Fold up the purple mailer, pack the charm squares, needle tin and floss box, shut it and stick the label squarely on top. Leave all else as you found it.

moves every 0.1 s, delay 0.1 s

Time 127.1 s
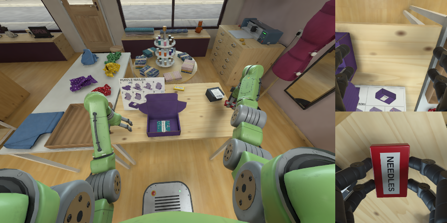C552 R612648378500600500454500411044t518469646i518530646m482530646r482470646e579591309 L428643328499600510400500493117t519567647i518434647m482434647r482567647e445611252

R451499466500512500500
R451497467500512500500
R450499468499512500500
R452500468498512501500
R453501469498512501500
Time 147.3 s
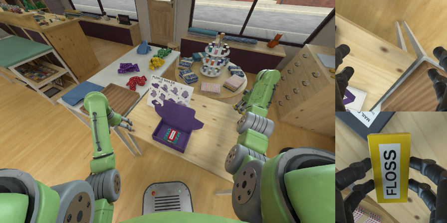C552 R626648367500600500412500452045t518469646i518530646m482531646r482469646e584595302 L428642328499600510400500493117t519567647i518434647m482434647r482567647e445610253

B489548417
B489547419
B489546422
L499500500 B490542427
B491538434
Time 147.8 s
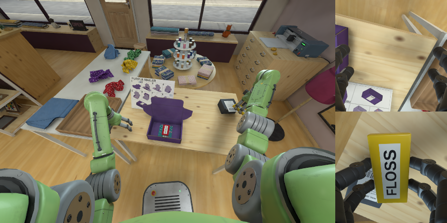C552 R626647367500600500412500452045t518469646i518530646m482531646r482469646e585595303 L428643328499600510400500493117t519567647i518434647m482434647r482567647e445610253

B492534441
B492529450
B494523460
B495517470
B497511481
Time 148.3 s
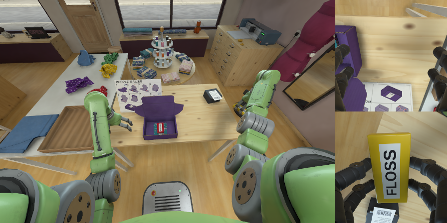C552 R627647367500600500412500452045t518469646i518530646m482531646r482469646e586595302 L428643328499600510400500493117t519567647i518434647m482434647r482567647e445610253

B498504491
hold
hold
hold
hold
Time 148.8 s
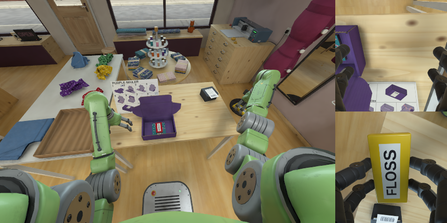C552 R626647367500600500412500452045t518469646i518530646m482531646r482469646e585595302 L428643328499600510400500493117t519567647i518434647m482434647r482567647e445610252

hold
R475498493500502500500
R453499488500503500500
R442500486500504500500
R441498486500504500500
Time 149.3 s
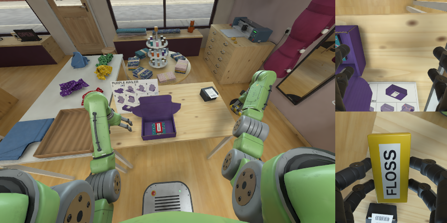C552 R617647365500600500411500454045t518469646i518530646m482531646r482469646e579600299 L428642328499600510400500493117t519567647i518434647m482434647r482567647e445610252

R441499486499504500500
R442500486499504501500
R443500486499504501500
R443500486499504501500
R442499486499504501500
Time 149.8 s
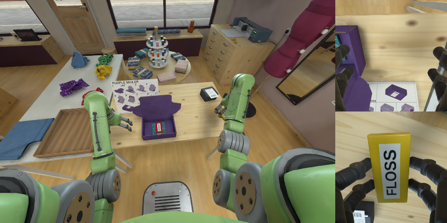C552 R589647358501600501408501461045t518469646i518530646m482531646r482469646e564608288 L428643328499600510400500493117t519567647i518434647m482434647r482567647e445610252

R441499486499504501500
R442499486499504501500
R443500486499504501500
R442500486500504501500
R442500486500504501500
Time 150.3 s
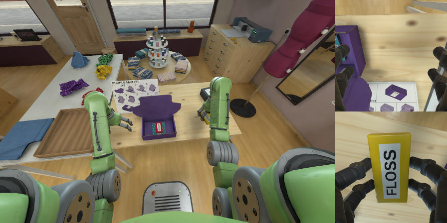C552 R560647352501600500405501467045t518469646i518530646m482531646r482469646e552612280 L428643328499600510400500493117t519567647i518434647m482434647r482567647e445610253

R443500486499504501500
R443499486499503501500
R443500486500504501500
R443499486500504501500
R443500486500504501500
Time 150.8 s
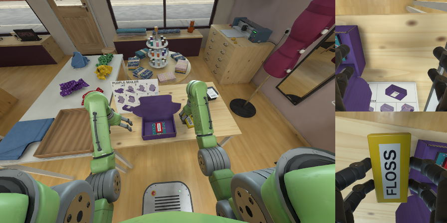C552 R527647344501600501403501475045t518469646i518530646m482531646r482469646e541613274 L428643328499600510400500493117t519567647i518434647m482434647r482567647e446610253

R443499486500504501500
R443500486500504501500
R444501488500504501500
R447510497500504501500
R452520508500504501500
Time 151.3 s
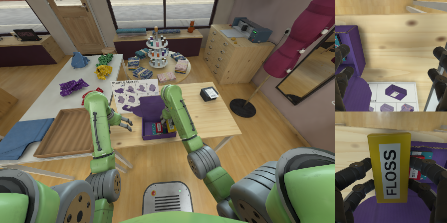C552 R501648339501600500402501481045t518469646i518530646m482531646r482469646e533613274 L428643328499600510400500493117t519567647i518434647m482434647r482567647e446610253

R463530521500504501500
R474536528500504501500
R485538525
R492538517501502502500
R498536510502501502500
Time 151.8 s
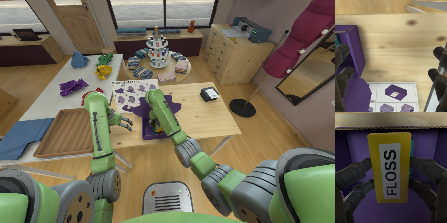C552 R483663348502600499401502487045t518469646i518530646m482531646r482469646e522621285 L429643328499600510400500493117t519567647i518434647m482434647r482567647e446610252

R501533506
R502525503
R502516501
hold
R502502500
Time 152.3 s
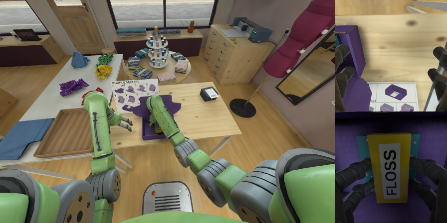C552 R482678351500600500401500488045t518469646i518530646m482531646r482469646e522626286 L428643328499600510400500493117t519567647i518434647m482434647r482567647e446610253

hold
hold
hold
hold
R502500499
R503500500
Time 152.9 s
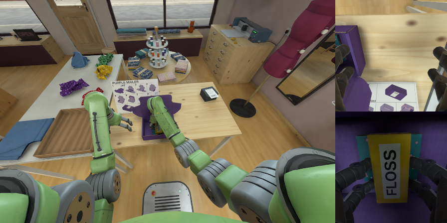C552 R482679351500600500401500488045t518469646i518530646m482531646r482469646e522626286 L428643328499600510400500493117t519567647i518434647m482434647r482567647e446610252

hold
hold
hold
Rt500509498i500487498m500487498r500514497 L493508506499499495500t500504500i500496500m500496500r500504500
Rt500502500i500497500m500497500r500503500 L484518513498499490500
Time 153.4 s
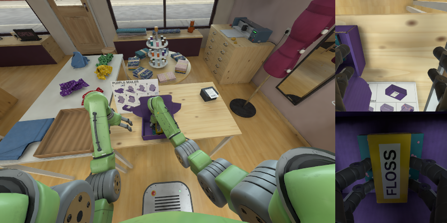C552 R483679351500600500401500488045t518469646i518530646m482531646r482469646e523626286 L428643328500600510400501493117t519567647i518434647m482434647r482567647e446610253

Rt500499500i500501500m500501500r500499500 L479523517497498488500
Rt500498500m500501500r500499500 L479522519497498488500
Rt500498500i500501500m500501500r500498500e500498501 L480520521498499489500e480503530
Rt500498500i500502500m500502500r500498500 L483517524498499491500e479502531
Rt500494500i500507500m500507500r500493500e500499501 L487512528499499494500e481500532
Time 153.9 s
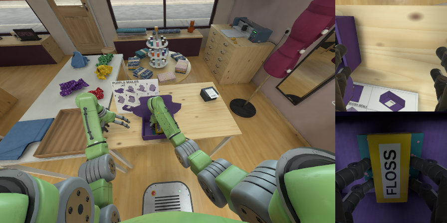C552 R483679351500600500401500488051t518466646i518533647m482533647r482466647e523626285 L419654338521598504403521490125t519571647i518430647m482430647r482571647e438611265

Rt500489500i500513500m500512500r500488500 L490507532500499496500
Rt500484500i500517500m500516500r500484500 L493502534
R502501497t500482500i500518500m500518500r500482500 L496500535
R503508485t500482500i500518500m500518500r500482500 L498499536
R505514474t500481500i500518500m500518500r500482500 L498498536
